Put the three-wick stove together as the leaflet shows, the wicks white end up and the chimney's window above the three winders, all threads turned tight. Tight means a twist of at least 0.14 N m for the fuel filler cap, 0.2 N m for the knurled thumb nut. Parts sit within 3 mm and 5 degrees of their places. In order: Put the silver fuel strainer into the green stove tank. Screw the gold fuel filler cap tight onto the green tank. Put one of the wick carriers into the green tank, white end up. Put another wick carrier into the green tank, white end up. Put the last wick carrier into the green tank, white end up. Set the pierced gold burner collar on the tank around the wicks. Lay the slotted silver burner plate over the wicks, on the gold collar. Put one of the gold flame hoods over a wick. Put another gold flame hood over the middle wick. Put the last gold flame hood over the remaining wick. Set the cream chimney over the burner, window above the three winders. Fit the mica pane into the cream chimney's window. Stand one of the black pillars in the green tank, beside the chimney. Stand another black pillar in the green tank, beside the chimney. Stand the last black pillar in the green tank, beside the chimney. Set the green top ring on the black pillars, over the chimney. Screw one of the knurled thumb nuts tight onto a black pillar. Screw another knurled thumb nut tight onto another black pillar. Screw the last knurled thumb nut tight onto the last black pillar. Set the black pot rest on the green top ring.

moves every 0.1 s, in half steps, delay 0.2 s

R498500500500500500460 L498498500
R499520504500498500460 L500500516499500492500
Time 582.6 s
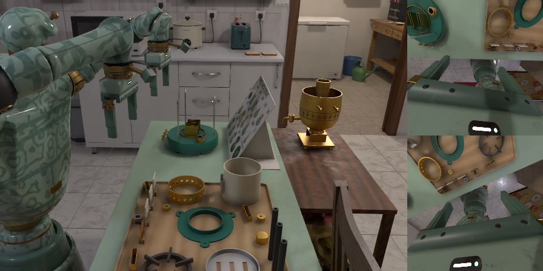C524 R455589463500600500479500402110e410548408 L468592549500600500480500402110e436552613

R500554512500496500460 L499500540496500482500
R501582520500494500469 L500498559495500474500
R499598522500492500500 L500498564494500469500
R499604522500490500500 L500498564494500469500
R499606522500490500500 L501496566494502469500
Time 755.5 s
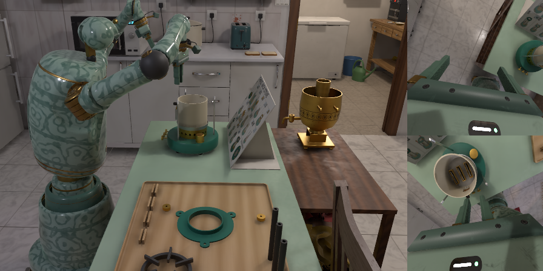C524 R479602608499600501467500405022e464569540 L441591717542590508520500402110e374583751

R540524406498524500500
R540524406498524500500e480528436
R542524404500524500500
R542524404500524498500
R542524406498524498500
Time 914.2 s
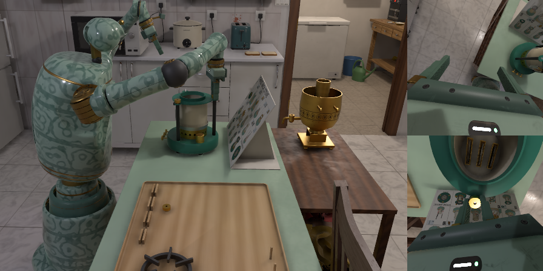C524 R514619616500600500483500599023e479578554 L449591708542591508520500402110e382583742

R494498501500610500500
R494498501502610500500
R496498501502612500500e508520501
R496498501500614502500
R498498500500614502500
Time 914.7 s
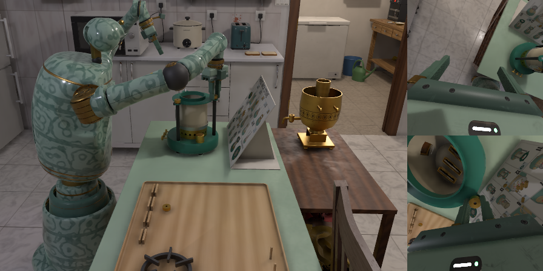C524 R514619616500600500576500566024e480581554 L449591708542591508520500402110e382583742

R498498498500612500500
R498498498500612500500
R496498499500614500500
R496498501500592500500
R496498501500548502500
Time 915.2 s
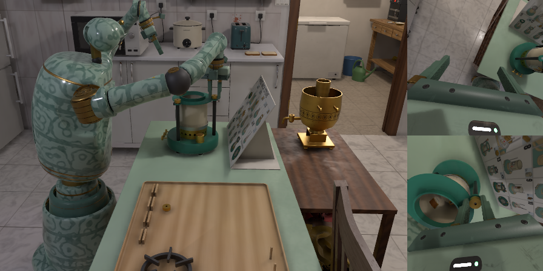C524 R514619616500600501595501468026e481585555 L449591708542591508520500402110e382583742

hold
hold
R496500501500542500500
R496500501500578500500
R496498501500560500500
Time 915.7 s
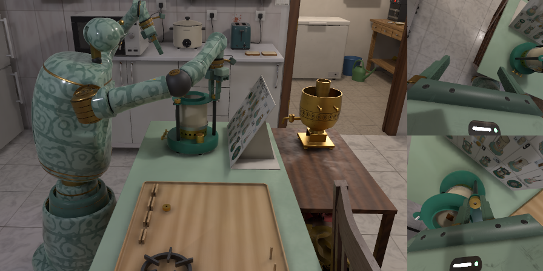C524 R514619616500600501573501431023e482587555 L449591708542591508520500402110e382583742

R496498501500524500500
hold
hold
R496498502500502502510
R496498502500502502509
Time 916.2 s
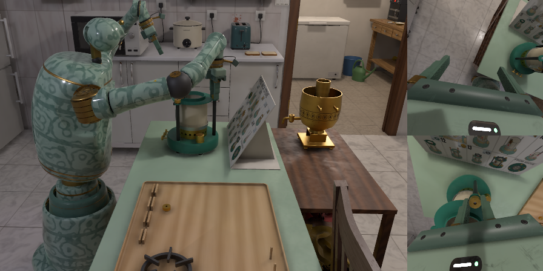C524 R514619616500600501542500409025e482588555 L449591708542591508520500402110e382583742

hold
R500500498
hold
hold
hold
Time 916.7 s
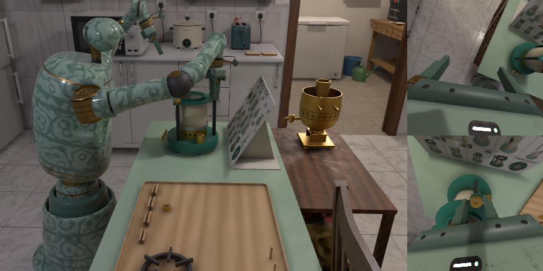C524 R514619616499600501541501409034e482588556 L449591708542590508520500402110e382583742

R498486500
R500470498500498500500
R497456492500490498500
R493452481500482498500
R486466451500472500500
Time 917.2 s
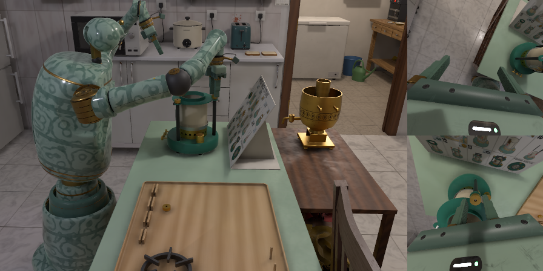C524 R514615616499600501542501409034e481586556 L449591708542591508520500402110e382583742

R476488424500466500500e502504419
R472512411500462500500e502520403
R472530409500460502500
R470540411498462502500
R470542411498462502500
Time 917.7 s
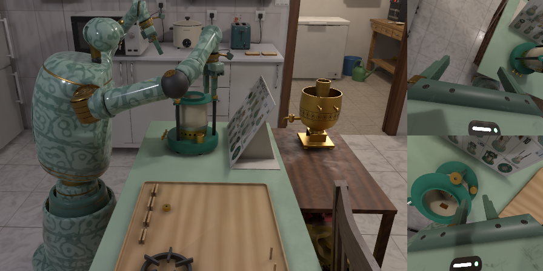C524 R509612599501600501567500426034e480584540 L449591708542591508520500402110e382583742

R470542411500462502500
R472544411500462500500
R473544413498460500500
R473542415498462502500
R471542413498462502500
